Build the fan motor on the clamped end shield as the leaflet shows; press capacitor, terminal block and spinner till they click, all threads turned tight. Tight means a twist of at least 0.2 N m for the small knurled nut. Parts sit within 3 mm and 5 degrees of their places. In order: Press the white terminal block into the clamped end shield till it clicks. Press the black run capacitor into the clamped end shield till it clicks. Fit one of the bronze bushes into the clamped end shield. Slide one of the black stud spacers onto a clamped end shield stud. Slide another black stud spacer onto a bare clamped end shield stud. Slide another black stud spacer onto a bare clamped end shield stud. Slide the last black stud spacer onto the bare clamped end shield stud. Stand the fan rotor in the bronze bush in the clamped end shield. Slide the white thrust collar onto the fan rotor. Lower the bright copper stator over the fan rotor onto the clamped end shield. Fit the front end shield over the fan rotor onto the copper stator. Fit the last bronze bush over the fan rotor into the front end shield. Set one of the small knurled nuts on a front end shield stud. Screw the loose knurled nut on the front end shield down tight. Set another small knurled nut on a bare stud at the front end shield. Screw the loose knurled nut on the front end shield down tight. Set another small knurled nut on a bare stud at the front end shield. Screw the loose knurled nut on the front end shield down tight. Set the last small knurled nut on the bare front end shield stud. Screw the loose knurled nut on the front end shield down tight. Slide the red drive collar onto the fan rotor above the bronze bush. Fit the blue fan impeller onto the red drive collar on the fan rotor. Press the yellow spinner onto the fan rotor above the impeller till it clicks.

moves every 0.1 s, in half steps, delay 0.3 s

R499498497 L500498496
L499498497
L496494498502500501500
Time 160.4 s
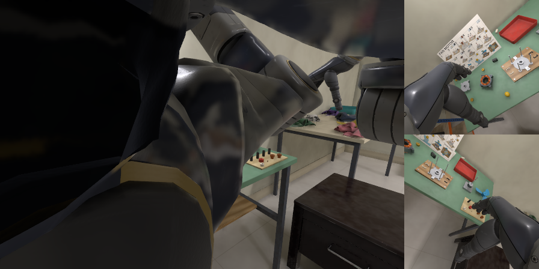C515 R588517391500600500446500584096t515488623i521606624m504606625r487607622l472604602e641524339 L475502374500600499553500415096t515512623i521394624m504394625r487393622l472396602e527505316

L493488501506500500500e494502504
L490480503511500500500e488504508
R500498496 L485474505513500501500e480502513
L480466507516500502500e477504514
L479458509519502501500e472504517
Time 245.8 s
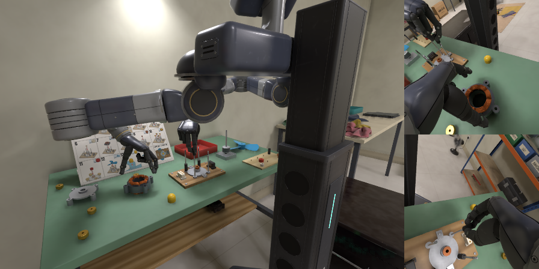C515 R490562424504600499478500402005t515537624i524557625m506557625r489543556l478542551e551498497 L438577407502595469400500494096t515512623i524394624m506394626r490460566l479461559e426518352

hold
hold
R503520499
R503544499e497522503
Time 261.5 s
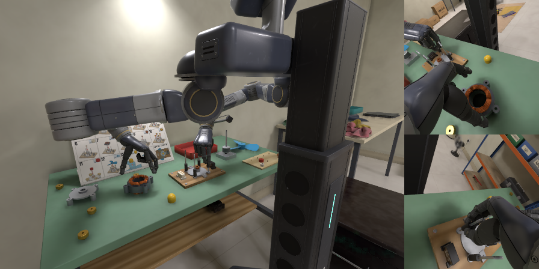C515 R504581435501600494478494403003t516537624i524559625m506550624r490543556l478542551e569510503 L438577407502595469400500494096t515512623i524394624m506394626r490460566l479461559e426518352

hold
hold
hold
hold
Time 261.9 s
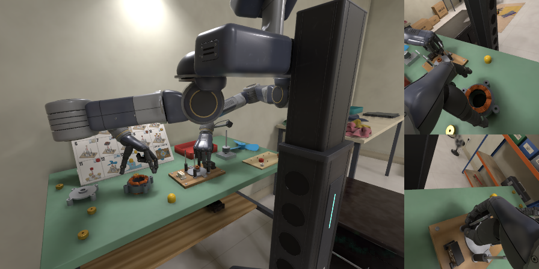C515 R504585435501600494478494403002t516537624i524559625m506550624r490543556l478542551e568513503 L438577407502595469400500494096t515512623i524394624m506394626r490460566l479461559e426518352

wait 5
R502500501t500505499i499495498
R502498501t500502499i500498499
Rt500499500i500501500m500501500
R503494499t500498500i500502500m500502500
R503478499t500496500i499503500m500504500
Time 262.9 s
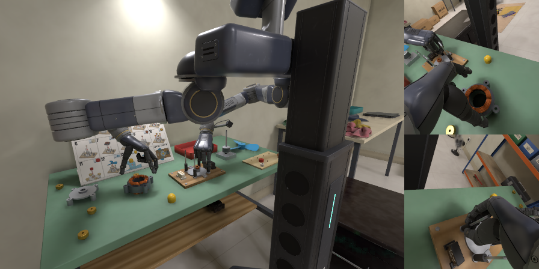C515 R504585435501600494478494403003t515537624i524559625m506550624r490543556l478542551e568513503 L438577407502595469400500494096t515512623i524394624m506394626r490460566l479461559e426518352

R503456499t500495500i499504500m500505500
R503430499t500489500i500511500m500519501r500499502l501498502e506460500
R505408504500502500500t500482500i500518500m500524501r500498506l500499503e514446502
R511402522500508496500t500479500i500520500m500526501r500499504l501498506e532444502
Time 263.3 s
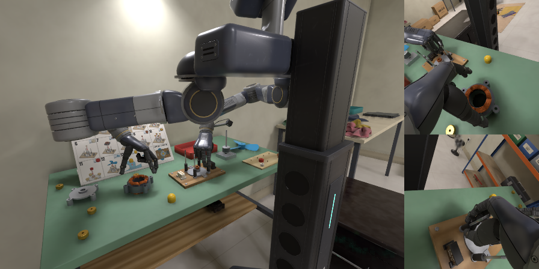C515 R504583435501600494478494403007t515534624i524562625m506552624r490543556l478542551e569512503 L438577407502595469400500494096t515512623i524394624m506394626r490460566l479461559e426518352

R518410540500516494500t500485500i500512500l500499503e549448501
R526434563501524492500r500500502l501498503e569462500
R532458580500532489500l501499503e579472497
R536482588498534488500r500500502e578484495
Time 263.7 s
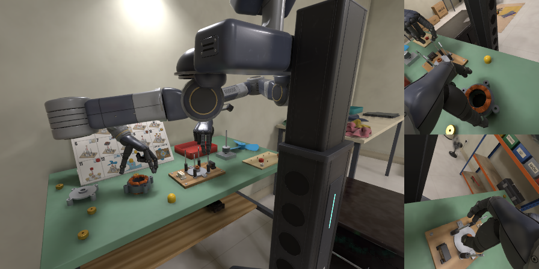C515 R505565437502600494475494403046t515517625i524580626m506576625r490541561l478540554e573501504 L438577407502595469400500494096t515512623i524394624m506394626r490460566l479461559e426517353

R535494590498534488500r500500502e572490493
R535500590499534487500r500500502l500500501
R536500588497534486500r500500502e557520493
R533500589496536488500
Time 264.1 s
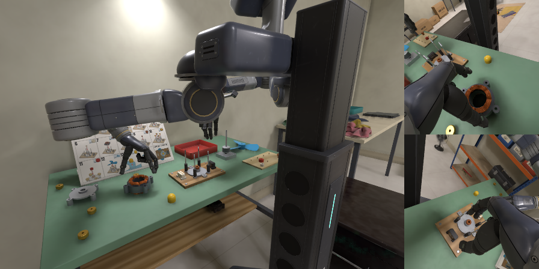C515 R511554453507599493454497411060t515509624i524584626m506584625r490541563l479539558e589495503 L438577407502595469400500494096t515512623i524394624m506394626r490460566l479461559e426518352

R535500590496536490500r500499501
R536500588496534490500r500499501e542498487
R534500585496532490500e531496489
R528498570497526492500e518496492
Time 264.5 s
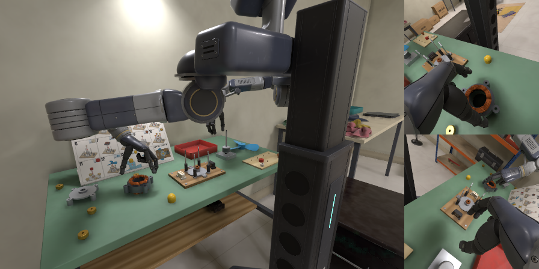C515 R519554473514598487432500427060t515509624i524584626m506584625r490541565l479539559e603497501 L438577407502595469400500494096t515512623i524394624m506394626r490460566l479461559e426518352

R520498547498518495500
R510500523500510496500
hold
R501498498
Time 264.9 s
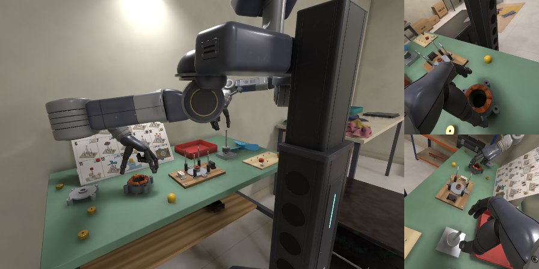C515 R526554490517596479417503445060t515509624i524584626m506584625r490540566l479539559e611497498 L438577407502595469400500494096t515512623i524394624m506394626r490460566l479461559e426518352

hold
hold
hold
R501500498
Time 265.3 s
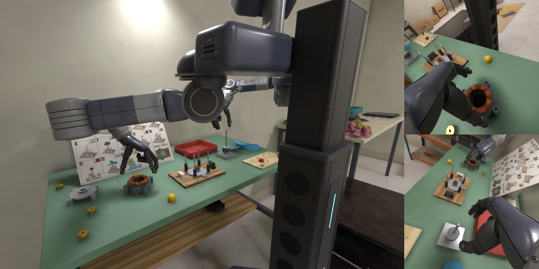C515 R527554494518596478414504449060t515509624i524584626m506584625r490540566l479539559e612497498 L438577407502595469400500494096t515512623i524394624m506394626r490460566l479461559e426518352

R499500497
hold
hold
hold
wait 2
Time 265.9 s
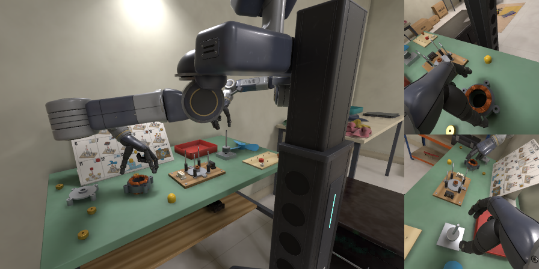C515 R527554493518596478414504448060t515509624i524584626m506584625r490540566l479539559e612497498 L438577407502595469400500494096t515512623i524394624m506394626r490460566l479461559e426518352

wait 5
R503502497
R506514491
R510530487
R512550481e506522500
R515564478e509526499
R514568482499500502500e506532500
R509566489
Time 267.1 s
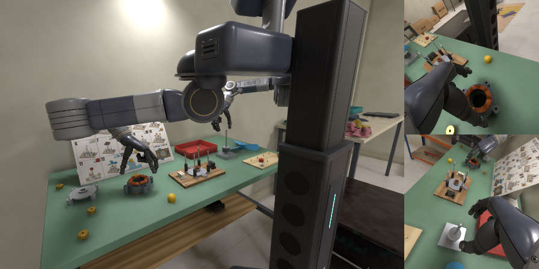C515 R528558492518596478414504449060t515509624i524584626m506584625r490540566l479539559e613499498 L438577407502595469400500494096t515512623i524394624m506394626r490460566l479461559e426518352

R506560491
R502552496
R501540498
R501528498e492512503
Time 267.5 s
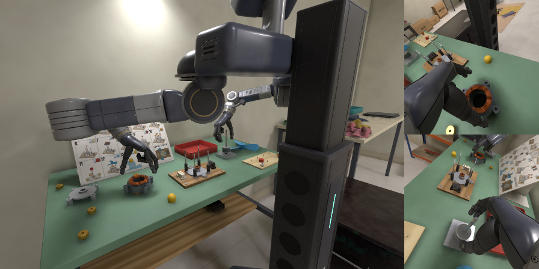C515 R530573489517596478414503448060t515509624i524584626m506584625r490540566l479539559e615505498 L438577407502595469400500494096t515512623i524394624m506394626r490460566l479461559e426518352

R503514499
hold
hold
hold
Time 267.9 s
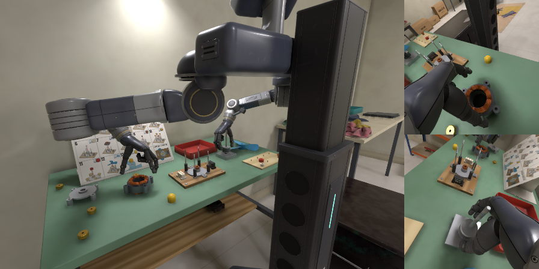C515 R530582488517596478414503448060t515509624i524584626m506584625r490540566l479539559e614511498 L438577408502595469400500494096t515512623i524394624m506394626r490460566l479461559e426518352

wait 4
Rt500505500i500496500m500495500
hold
Rt500505500i500495500m500495500
Rt500504500i500495500m500495500
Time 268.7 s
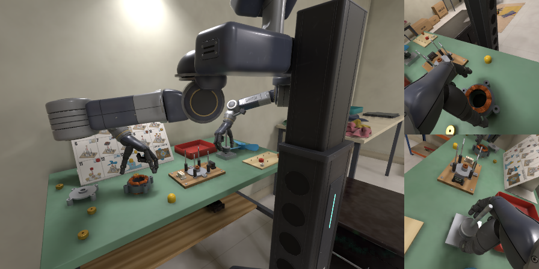C515 R530583488517596478414503448060t515509624i524584626m506584625r490540566l479539559e614511498 L438577407502595469400500494096t515512623i524394624m506394626r490460566l479461559e426518352

Rt500504500i500495500m500495500
Rt500504500i500494500m500495500
Rt500504500i500494500m500495500
Rt500504500i500494500m500495500
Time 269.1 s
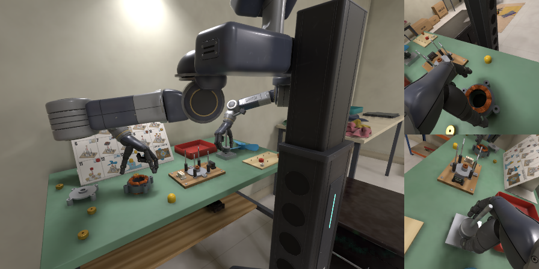C515 R530583488517596478414503448047t515515624i524578626m506577625r490540566l479539559e614511498 L438577407502595469400500494096t515512623i524394624m506394626r490460566l479461559e426518352

Rt499504500i500494500m500500499
Rt500502499i500498499m500498499
Rt500510498i499496498m500495498r500500498l500501499
Rt501515497i499493498m500492498r500500497l501500497
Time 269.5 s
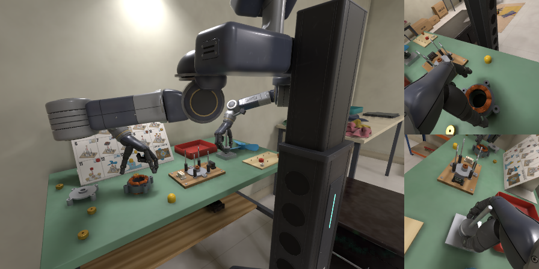C515 R530582488517596478414503448038t515519625i524571626m506572626r490540566l479539559e614511498 L438577407502595469400500494096t515512623i524394624m506394626r490460566l479461559e426518352

R501492498r500500497l501501497
R501472498r500500497
R498446495t502514497i499492498r500500497l501500498
R491420485t502516497m500492498r500500497l500500498e498458499
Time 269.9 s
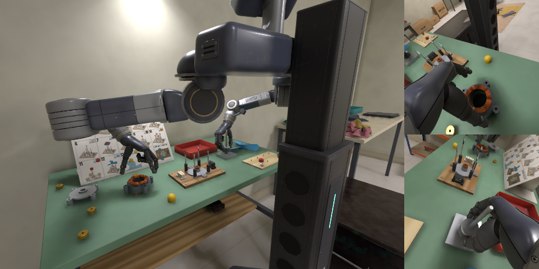C515 R530583488517596478414503448036t515520624i524571625m506572625r490540564l479539557e614511498 L438577408502595469400500494096t515512623i524394624m506394626r490460566l479461559e426518352

R477416467t502518496i499491498m500491497r500500497l500500498e486450503
R458440440t502520495i499490498m499490497r500501497l500500498e466460510
R442466418r500501497l500501498e453472515
R437476410t502519496l500501498e441478517
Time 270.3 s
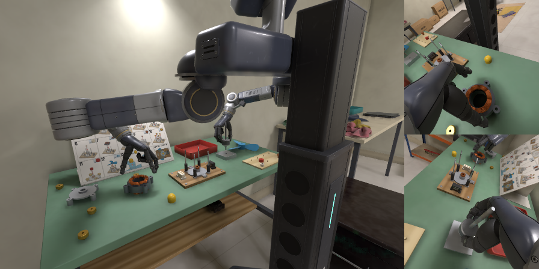C515 R529570486517596478414503449035t515520624i524570625m506571625r490540560l479539555e615505498 L439577408502595469400500494096t515512623i524394624m506394626r490460566l479461559e426518352

R437480410e429480516
R437482410r500501499l500501499e423478514
R437482410499500502500e416476509
R439482411e410474503
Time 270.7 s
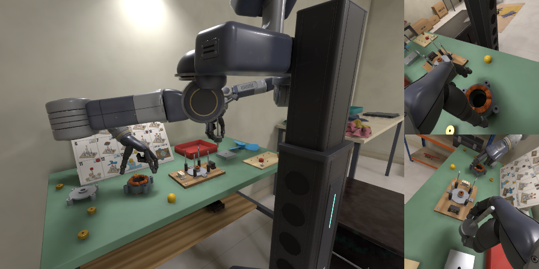C515 R516563469518596478415504448035t515521624i524570625m506571625r490541557l478540552e605498501 L438577408502595469400500494096t515512623i524394624m506394626r490460566l479461559e426518352

R439486411r499501499e408472497
R438494412e402482492
R448508425e410490487
R471530456501500503500e441506491
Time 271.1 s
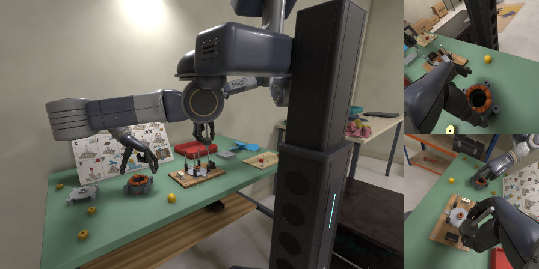C515 R502559449518596478415504448035t515521624i524570625m506571625r490542557l478541551e587492503 L438577407502595469400500494096t515512623i524394624m506394626r490460566l479461559e426518352

R490536483e472518499
R499520497499500502500e490516503
Re499506502
hold
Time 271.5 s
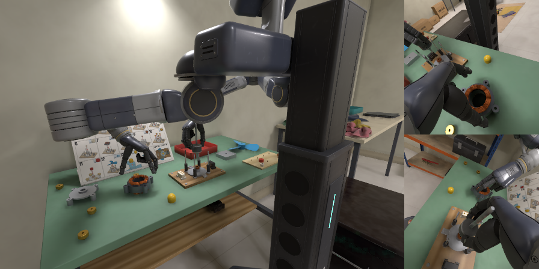C515 R492564436517596479415504448035t515521624i524570625m506571625r490542556l478541551e569489501 L438577407502595469400500494096t515512623i524394624m506394626r490460566l479461559e426518352

hold
R503498499
hold
hold
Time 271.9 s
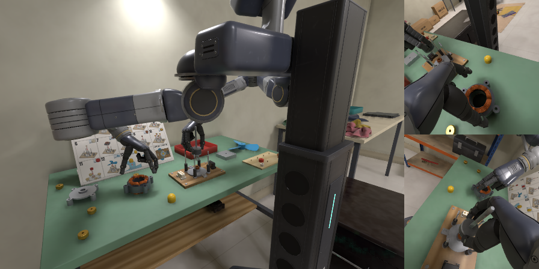C515 R492565436517596478415503448035t515521624i524570625m506571625r490542556l478541551e567491501 L438577407502595469400500494096t515512623i524394624m506394626r490460566l479461559e426518352

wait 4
R503508499504500502500
R504522500505500504500
R503528499
R503526499502500501500e491510501
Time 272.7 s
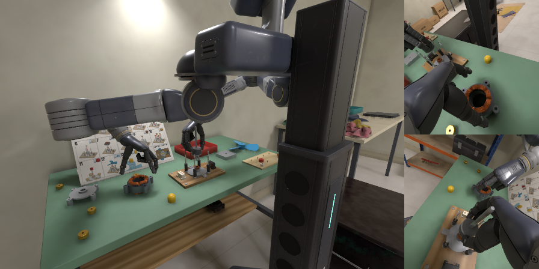C515 R492565436517596478415503448035t515521624i524570625m506571625r490542556l478541551e567491501 L438577407502595469400500494096t515512623i524394624m506394626r490460566l479461559e426518352

R503518499e490502498
R503508499
R503504499
R503502499
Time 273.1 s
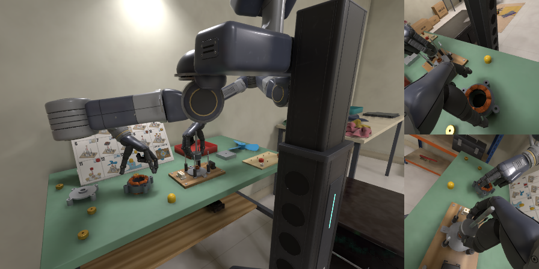C515 R492571436516597481415503448035t515521624i524570625m506571625r490542556l478541551e565493501 L438577407502595469400500494096t515512623i524394624m506394626r490460566l479461559e426518352

hold
hold
R503498499
hold
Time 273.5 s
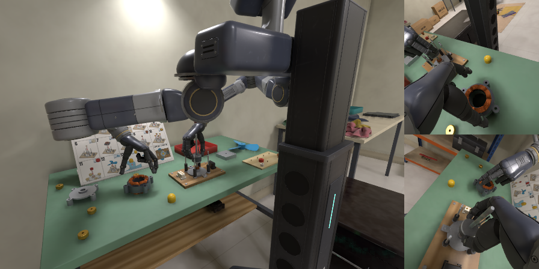C515 R492573436516597481415503448035t515521624i524570625m506571625r490542556l478541551e565493501 L438577407502595469400500494096t515512623i524394624m506394626r490460566l479461559e426518352

hold
hold
R504496502m501491498r500501500
hold
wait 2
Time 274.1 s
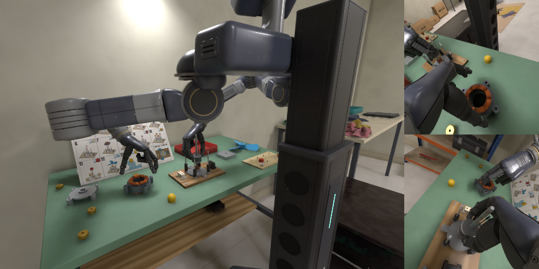C515 R492574436516597481415503448035t515521624i524570625m506571625r490542556l478541551e565493501 L438577407502595469400500494096t515512623i524394624m506394626r490460566l479461559e426518352

R503498499
R503502499
R503508499
R503514499
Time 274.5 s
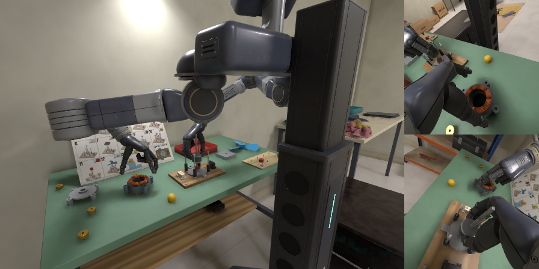C515 R492573436516597481415503448035t515521624i524570625m507571626r490543556l478541551e565493501 L438577407502595469400500494096t515512623i524394624m506394626r490460566l479461559e426518352

R503516499
R503510499
R503502499t503519496m499491497
hold
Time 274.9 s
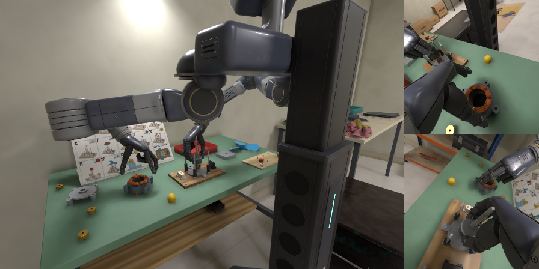C515 R492576436516597481415503448035t515521624i524570625m507571626r490543556l478541551e564494501 L438577407502595469400500494096t515512623i524394624m506394626r490460566l479461559e426518352

hold
hold
hold
hold
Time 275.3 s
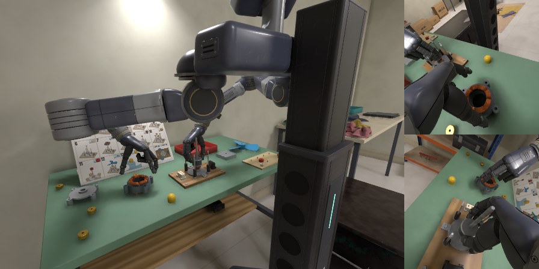C515 R492577436516597481415503448035t516521624i524570625m506571625r490543556l478541551e564495501 L438577407502595469400500494096t515512623i524394624m506394626r490460566l479461559e426518352

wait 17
Rt501519496m500491497
hold
hold
hold
hold
hold
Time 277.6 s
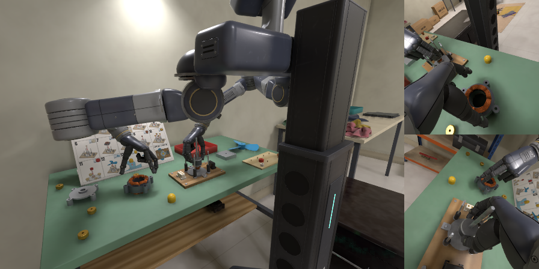C515 R492577436516597481415503448035t516521624i524570625m506571625r490543556l478541551e564495501 L438577407502595469400500494096t515512623i524394624m506394626r490460566l479461559e426518352

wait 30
Rt500510498i499495499m500495498
Rt500501500i500499500m500499500
Rt500499500i500502500m500502500
R502494501t500498500i500503500m500503500
R504478502t500497500i500504500m500504500
R503458499t500493500i500508500m500507500r500499502l500499502e512476498
R503434499t500495500r500500504l500499504e517466496
R504414500r500498505l500499503e524460495
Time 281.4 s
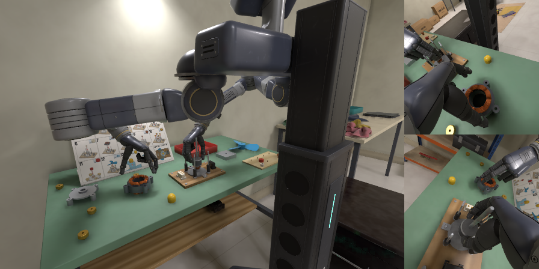C515 R492577436516597481415503448039t516518624i524572625m506573626r490543556l478541551e564495501 L438577407502595469400500494096t515512623i524394624m506394626r490460566l479461559e426518352

R509402499500496500500r500499503l501499505e527456492
R515402500500492500500r500500502e532480500
R533424505502482501500r500500502l501499504e537514511
R552456510503472503500r500500502l500500502
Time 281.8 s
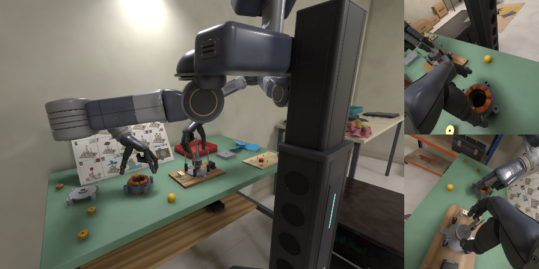C515 R492563436515597481415503448052t515513624i524580625m506580626r490542560l478540555e568488500 L438577407502595469400500494096t515512623i524394624m506394626r490460566l479461559e426518352

R560490511503466503500r500500502
R563514510503464503500r500500502
R561526510503464503500e532536511
R561530510503464503500r500499501e533534509
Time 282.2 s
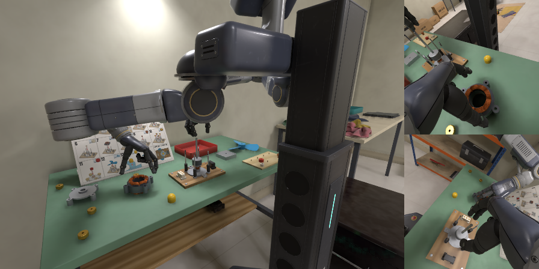C515 R499547437516598485422503437052t515513624i524580625m506580626r490541563l479539559e576487501 L438577407502595469400500494096t515512623i524394624m506394626r490460566l479461559e426518352

R563532510503464503500r500499501l501500500e534536507
R563532510502466505500e535536504
R563530510502466505500e536534502
R563530510502464505500e532532500
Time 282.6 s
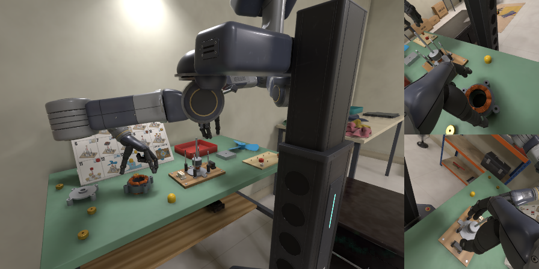C515 R512552440516598492442502419053t515513624i524580625m506580626r490541565l478539559e584495503 L438577407502595469400500494096t515512623i524394624m506394626r490460566l479461559e426518352

R561532510500464504500e535526499
R561532510500466504500
R562530512500466504500
R562528512500464504500
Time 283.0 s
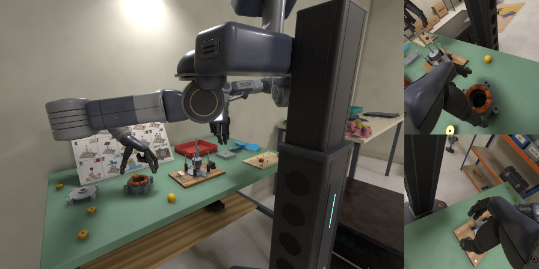C515 R525559442513599497466502406053t515513624i524580625m506580626r490540566l479539559e593502504 L438577407502595469400500494096t515512623i524394624m506394626r490460566l479461559e426518352

R563530510500464504500e533516492
R563530510500466504500e536510491
R561530510500466504500e537514489 Le500500500
R561530510500464504500e536514486 Le499500502
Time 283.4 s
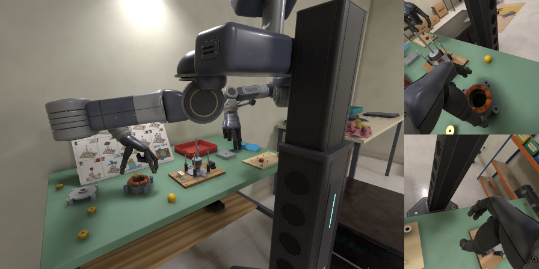C515 R539566445510600500492501400053t515513624i524580625m506580626r490540566l479539559e602509503 L438577407502595469400500494096t515512623i524394624m506394626r490460566l479461559e426518352

R562530512500464504500e534510486
R562532512498466506500e540510482
R562532512498466506500e536504480
R558528511498466504500
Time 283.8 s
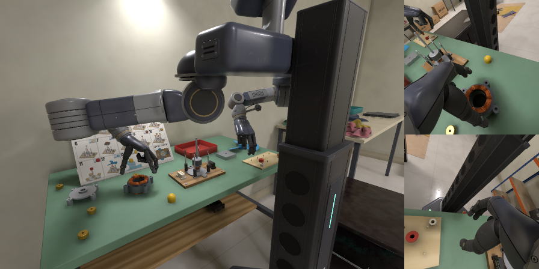C515 R552573447505600502519501402053t515513624i524580625m506580626r490540566l479539559e610511500 L438577407502595469400500494096t515512623i524394624m506394626r490460566l479461559e426518352

R546522508499472502500
R533516505497482501500
R518508503498490499500
hold
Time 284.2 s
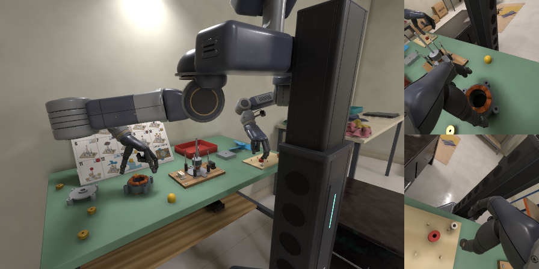C515 R565580450501600501544501410053t515513624i524580625m506580626r490540566l479539559e619512496 L438577407502595469400500494096t515512623i524394624m506394626r490460566l479461559e426517353

hold
hold
hold
hold
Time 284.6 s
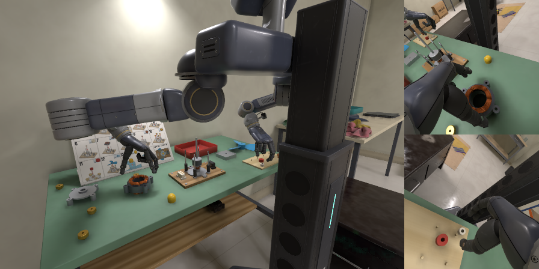C515 R569582451500600500552500414053t515513624i524580625m506580626r490540566l479539559e622513494 L438577407502595469400500494096t515512623i524394624m506394626r490460566l479461559e426518353

hold
R500500500
hold
hold
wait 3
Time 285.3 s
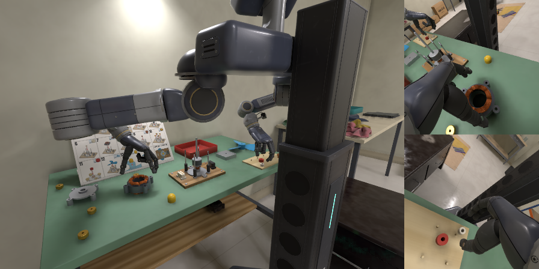C515 R569582451500600500552500414053t515513624i524580625m506580626r490540566l479539559e621513494 L438577407502595469400500494096t515512623i524394624m506394626r490460566l479461559e426518353

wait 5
R500510496501500503500t500503500i500497500m500497500
R500522496t500511500i500489500m500495500
R501530498i500495500m500495500
R501530498t500504500i500494500m500494500
R501526498t500503500i500497500m500494500
R501522498m500499499
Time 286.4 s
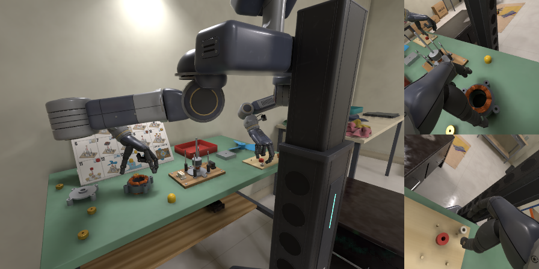C515 R569585451499600500551501414041t515519625i524574626m506577626r490540566l479539559e621514494 L438577407502595469400500494096t515512623i524394624m506394626r490460566l479461559e426518353

R501512498t500510498i499495499m500497498r500500498l500500499
Rt500502500i500498500m500498500r500500501l500499500
Rt499499500i500501500m500498501r500500501
Rm500500501l500500501
